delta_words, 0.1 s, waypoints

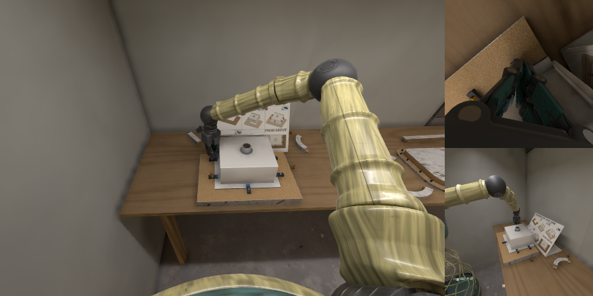R -57 677 728, 0 100 0, 77 0 64, 3. Base. Head -19 41. Camera 1609, 0 66 75, 100 0 0

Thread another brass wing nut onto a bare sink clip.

R down 8 tipaway 0 close 3 B500500501 E502503
